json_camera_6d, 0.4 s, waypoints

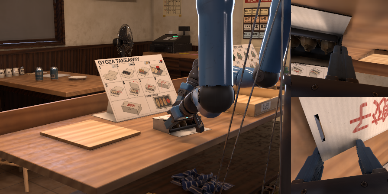R 155 68 1741, -40 91 -9, -71 -37 -59, 60. L 91 107 1573, -47 49 73, -80 12 -59, 0. Base. Camera 1241, -1 -98 -19
{"right": {"position": [0.155, 0.068, 1.741], "rotation": [0.576, 0.171, -0.800, -0.715, -0.369, -0.594], "gripper": 0.060}, "left": {"position": [0.091, 0.107, 1.573], "rotation": [0.376, 0.864, -0.336, -0.798, 0.116, -0.592], "gripper": 0.000}, "base": [0.000, 0.000, 0.000]}

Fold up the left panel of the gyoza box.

{"right": {"position": [0.160, 0.070, 1.732], "rotation": [0.589, 0.185, -0.787, -0.709, -0.349, -0.613], "gripper": 0.059}, "left": {"position": [0.091, 0.108, 1.575], "rotation": [0.378, 0.864, -0.334, -0.799, 0.122, -0.589], "gripper": 0.000}, "base": [0.000, 0.000, 0.000]}
